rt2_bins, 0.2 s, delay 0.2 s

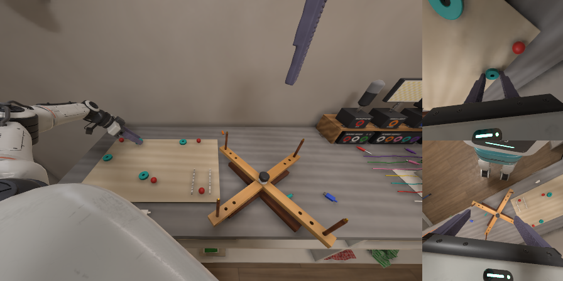R 372 7 474, 0 0 -100, 0 100 0, 128. L 392 724 29, 47 -16 -87, 32 95 0, 41. Base. Head 36 40. Camera 139 49 528, 62 44 -64, 58 -81 0

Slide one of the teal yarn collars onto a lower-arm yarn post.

0 128 128 128 128 128 128 0 128 128 132 128 128 128 253 128 128 128 128 128
